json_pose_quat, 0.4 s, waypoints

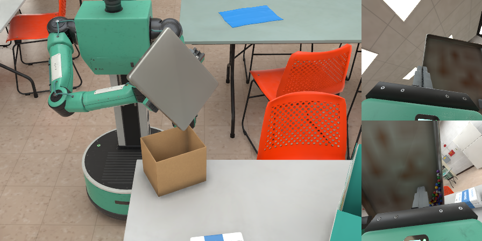R 688 291 369, 76 57 31, 64 -58 -51, 0. L 586 354 494, 61 0 79, 65 -58 -50, 3. Camera 2031 393 1275, -80 -5 -59, -4 100 -3
{"right": {"position": [0.688, 0.291, 0.369], "rotation": [0.458, -0.587, -0.024, -0.667], "gripper": 0.000}, "left": {"position": [0.586, 0.354, 0.494], "rotation": [0.434, -0.289, 0.146, -0.841], "gripper": 0.003}}

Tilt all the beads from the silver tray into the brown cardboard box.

{"right": {"position": [0.661, 0.316, 0.331]}, "left": {"position": [0.590, 0.346, 0.495], "rotation": [0.430, -0.290, 0.142, -0.843], "gripper": 0.000}}
